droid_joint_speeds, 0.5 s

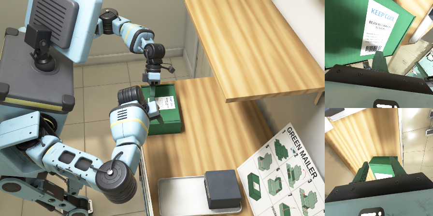R joints 129 46 -90 127 -97 83 -5, 456 -149 172, 38 11 -92, -93 8 -37, 60. L joints 113 38 -90 99 -64 64 -128, 483 58 101, -15 -57 -81, 1 -82 58, 0. Torso joints 427. Base. Camera 325 -985 1188, 13 67 -73, 98 -18 1

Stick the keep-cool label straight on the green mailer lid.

[0.00, -0.01, 0.00, 0.00, 0.00, 0.00, 0.00, 0.45, -0.03, 0.01, -0.06, 0.02, -0.02, -0.07, -0.03, 1.00, 0.001, 0.000, 0.000, 0.000]
